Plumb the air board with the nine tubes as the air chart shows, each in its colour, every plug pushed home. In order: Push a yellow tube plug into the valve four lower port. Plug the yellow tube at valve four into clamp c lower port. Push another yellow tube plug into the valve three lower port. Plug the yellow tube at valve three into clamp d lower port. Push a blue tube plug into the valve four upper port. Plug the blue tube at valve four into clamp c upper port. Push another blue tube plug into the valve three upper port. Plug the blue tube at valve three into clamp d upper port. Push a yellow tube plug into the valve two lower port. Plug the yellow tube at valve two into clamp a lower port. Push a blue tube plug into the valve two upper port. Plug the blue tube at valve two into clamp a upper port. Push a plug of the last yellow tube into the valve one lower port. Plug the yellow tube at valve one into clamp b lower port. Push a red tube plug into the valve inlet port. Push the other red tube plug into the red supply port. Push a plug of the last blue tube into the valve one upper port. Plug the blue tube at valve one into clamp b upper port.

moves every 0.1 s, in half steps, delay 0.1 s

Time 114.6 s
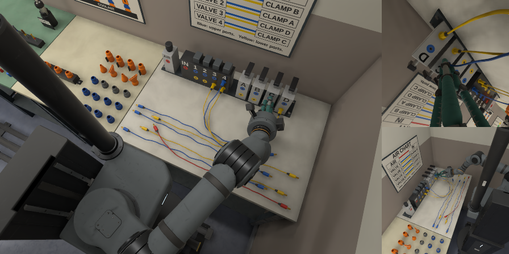C566 R567721377534542584484591462015e519641291

R498500498
R496500496
hold
hold
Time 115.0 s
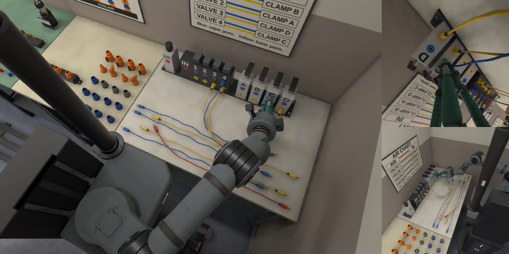C566 R567721377535541584485591462015e519641290

hold
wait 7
R498500498500500500514
R498500500500500500512
hold
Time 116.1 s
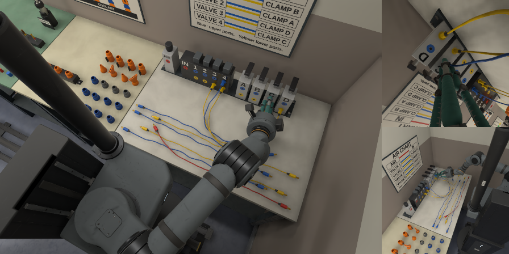C566 R567721377535540584485591463020e519641290

hold
R502500500
hold
hold
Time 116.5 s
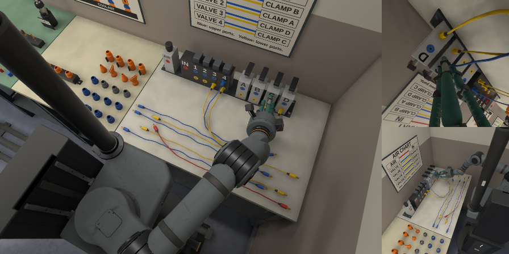C566 R567721377535541584485591463027e519641290

hold
R495484490500498500500
R484466479500494500500
R461454471500486500500
R434456476500476500500
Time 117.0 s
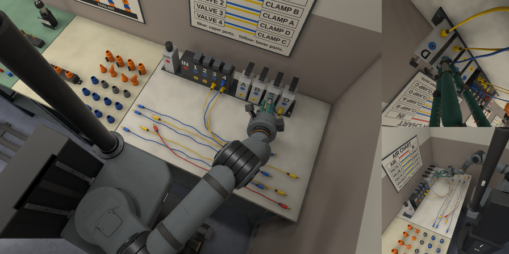C566 R566717375533540585485591462027e518638288

R409474496498470500500
R395494515498464500500
R388506524500462502500
R386508524500464502500
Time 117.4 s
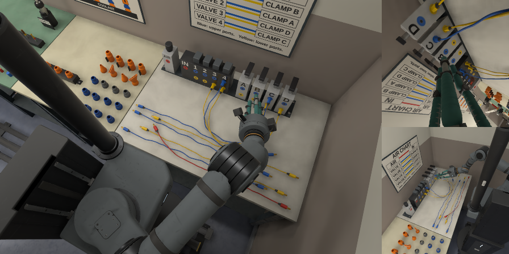C566 R548711372516541590494591459027e516629285

R383508520500464500500
R385508516500464500500
R387510512500464500500
R386512510500466500500
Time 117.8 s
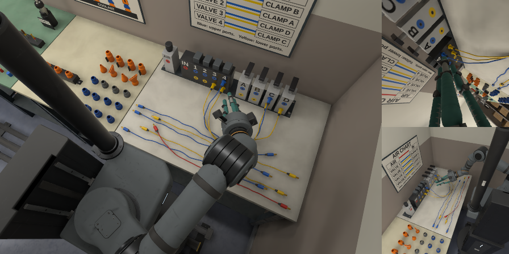C566 R524712376493541591504591459027e513629289

R386512506498466502500
R386514504498466502500e476506526
R388514502500468500500
R389514498500470500500
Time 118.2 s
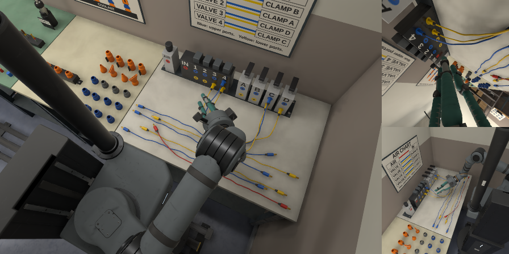C566 R499715377470542586514591460027e508629295

R387518498500470500500
R389518498500470500500
R389518494500472500500
R391518489498472500500e460516530
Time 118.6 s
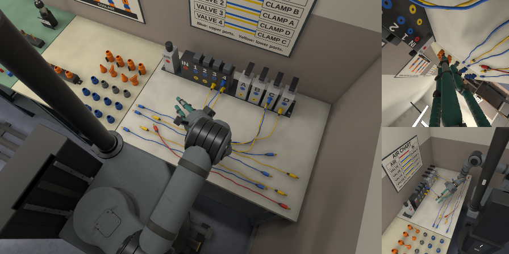C566 R475719376452542577523591465027e502632302

R392520487498472500500
R400524485500474500500
R414538481500478502500
R430548480500480502500
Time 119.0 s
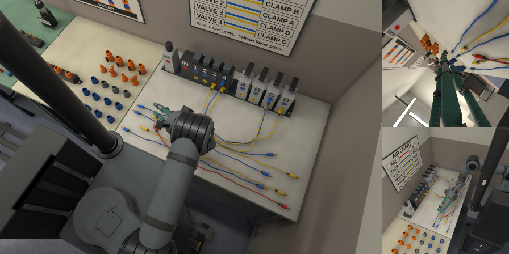C566 R452723373438543566530590469027e493635308

R455546486500486500500
R477538492500492500500
R492522497
hold
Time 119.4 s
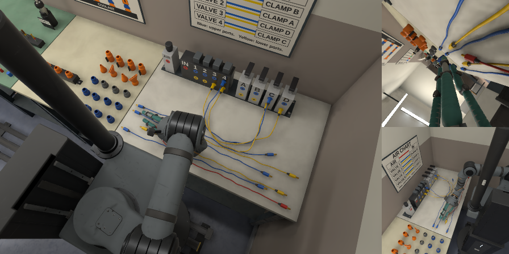C566 R441733370431542559532591473027e489644313

hold
hold
R500500500
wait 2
R485502513
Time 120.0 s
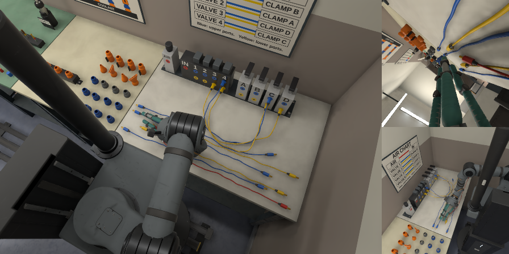C566 R441734369431542559532591473027e489645313

R470506529
R455512542
R452518546
R461520534500500498500
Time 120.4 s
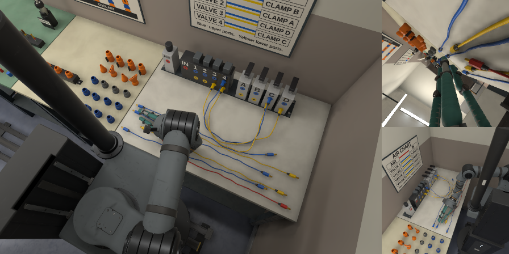C566 R435735375431542558532591473027e484647317

R475522518e478522506
R491516507
R498512500500502500473
R500510500
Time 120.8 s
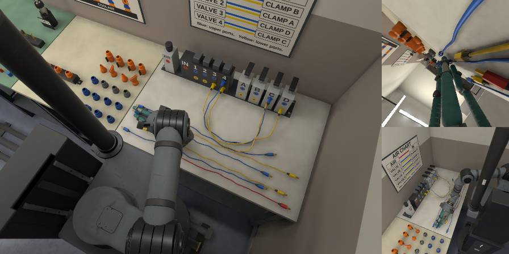C566 R429739380431543558533591473027e479651319

R500510500500500500500
hold
hold
hold
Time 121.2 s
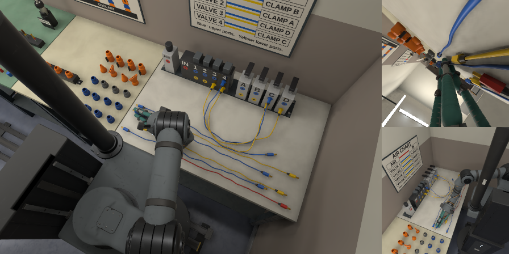C566 R429740379430542558532591473018e479653319

hold
hold
hold
hold
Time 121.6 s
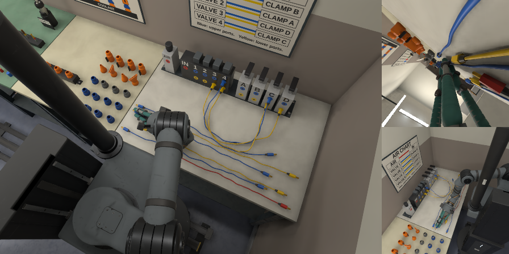C566 R429740379430542558532591473017e479653319

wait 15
R504486502498504498500
R512466505498510498500
R523446516500516500500
R536440527500522500500
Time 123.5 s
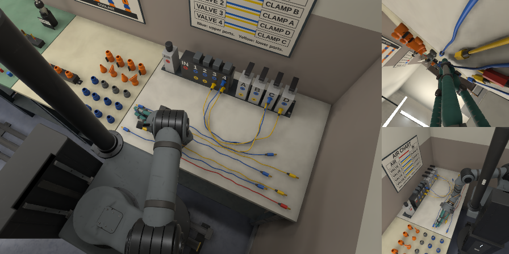C566 R430737380433543561532590471015e479648318

R550446542500530500500
R557458551500534500500
R559466551500536500500
R558470549500536500500
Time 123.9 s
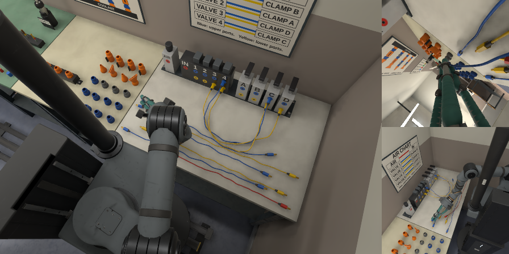C566 R440726388447543573525590465015e478638315

R556470545500536500500
R558470543500538500500e482476500
R558472539500538500500
R559476533500538498500
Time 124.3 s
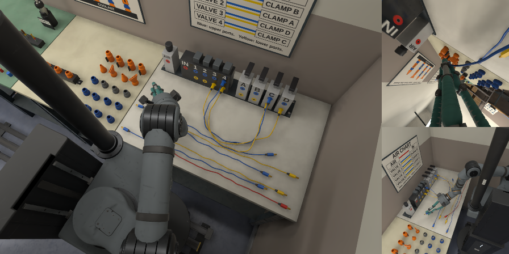C566 R452719399468543584514590459015e475632314

R562478525500538498500
R562478521502538500500
R565482514500536500500
R569486506500536498500e492480521
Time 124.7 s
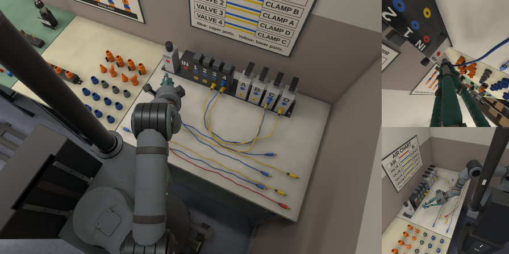C566 R465714405492543590503590457015e471629312

R572490498500538498500e492478529
R578496493500538498500e494490519
R583500483500538498500e497502506
R586502472500538498500e500504502
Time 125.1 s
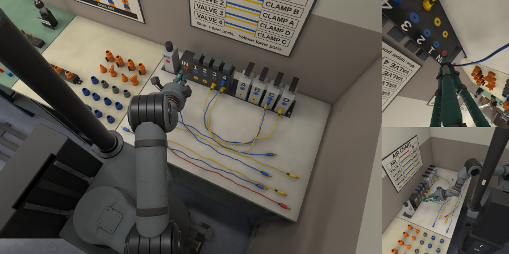C566 R481712405516544588491590457015e470625316

R587508464500538500500
R585514462500536500500
R572520472500532498500
R555532481500528498500
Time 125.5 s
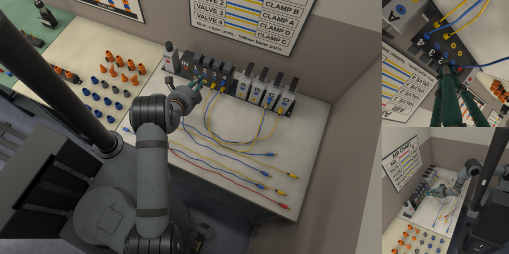C566 R499713399539544581480590461015e471626315

R534536499500518498500
R517530515500510498500
R507518513500504500500
hold
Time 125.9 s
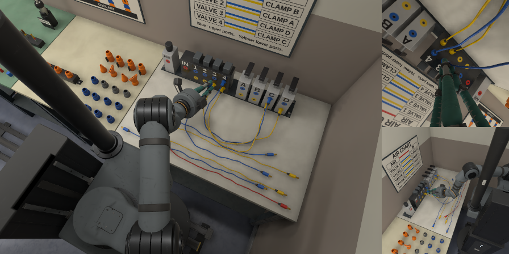C566 R508720398551544574475590464015e471634319

hold
hold
hold
hold
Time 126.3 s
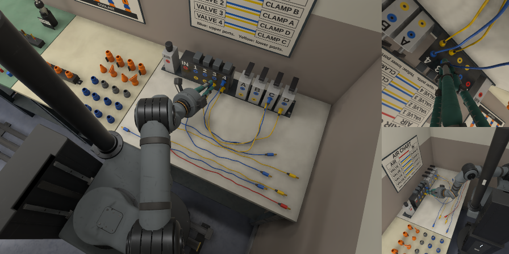C566 R508721399551544574475590464015e471634319

hold
hold
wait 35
R504500502502492498500
R506500505504486498500
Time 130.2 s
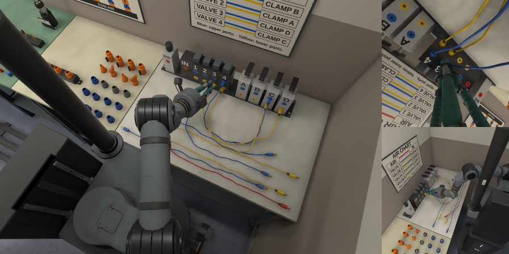C566 R508721399551544574475590464015e471634319

R508500505506484497500
R506500505504486498500
R504500504502490498500
R503500506
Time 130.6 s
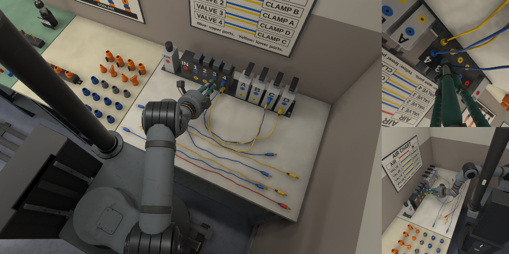C566 R509721400544540580481591465015e476636317

R505500508500498500500
R505500512
R505500514
R507500513
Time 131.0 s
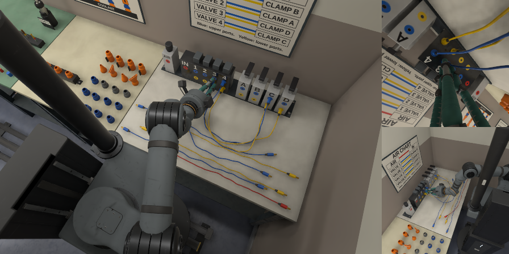C566 R510721402542540581482592464015e478637318

R509498515
R512498517
R512498519502500500500
R512498521
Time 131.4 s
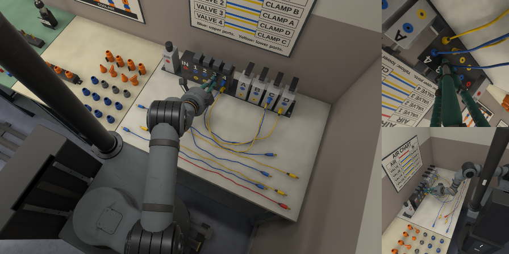C566 R511721403542541581481591464015e479637319

R512498519
hold
R507498511
R505500506
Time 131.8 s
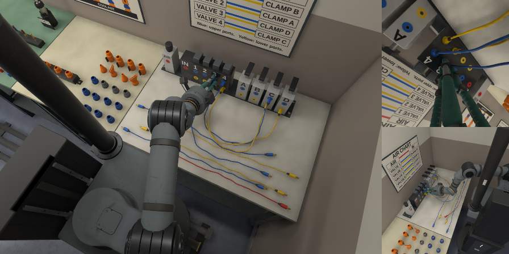C566 R511721404542541581481591464015e479637319

R502500500
R500502496
hold
hold
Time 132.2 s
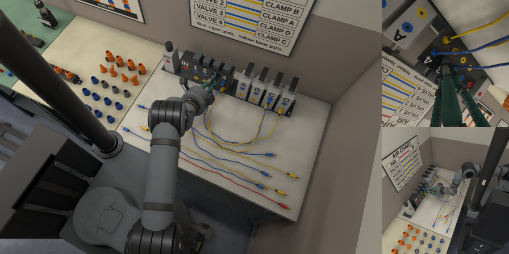C566 R511721404542540582482592465015e479638319

R500500496
hold
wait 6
R500500498500500500514
R502500500500500500512
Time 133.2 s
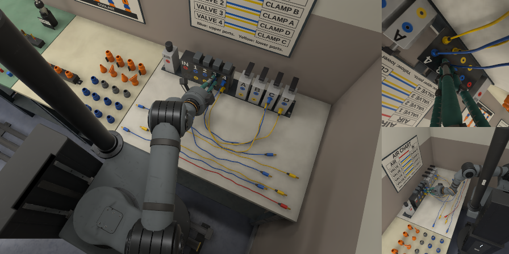C566 R511721404542540582482592465015e479638319

hold
hold
hold
hold
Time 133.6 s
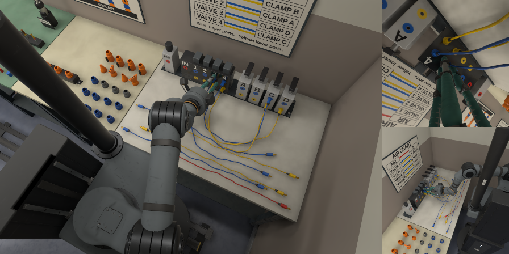C566 R512721404542540582482592465027e479638319

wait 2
R493484491500504500500
R490466477500508500500
R494456456498516500500
R507456439498524500500
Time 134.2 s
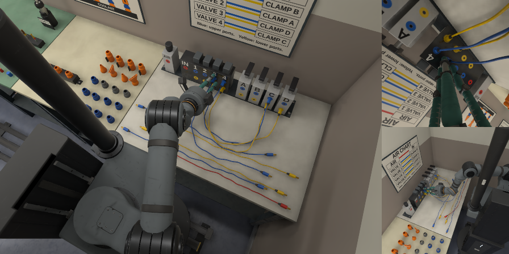C566 R510717402544540581481592466027e477634317

R525474438500532500500
R539496442500538500500
R545508444500540500500e486498519
R545508442500540500500
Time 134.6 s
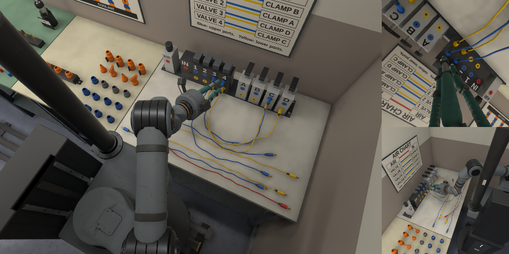C566 R515711389560540569473592470027e471628314

R545508436498540500500
R542506430498542500500
R537510422500540500500
R535514421500540500500
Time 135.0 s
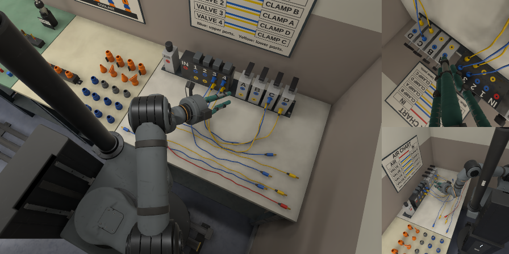C566 R524713376577541549465591478027e469628317

R535516415498540500500
R534514411498540500500
R532516405500542500500
R530520403500542500500
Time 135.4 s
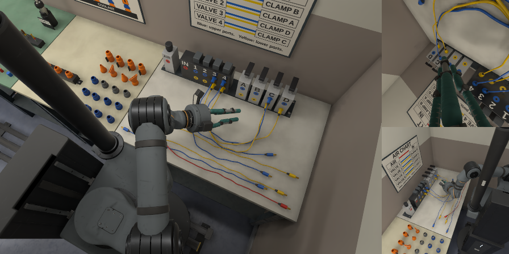C566 R532716359587542526460591489027e469630317

R529522399498540500500
R527524395498540500500
R525526393498538500500
R519532396500536500500
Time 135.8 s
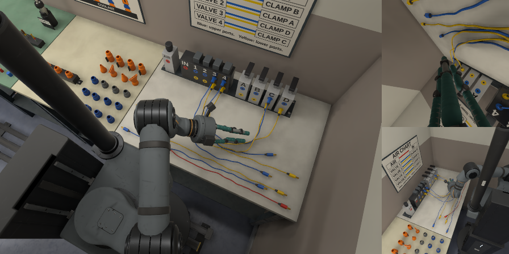C566 R538720337591542499458591501027e472633317

R514540408500532500500
R510548427498526500500
R506548451498516502500
R506540473500510502500
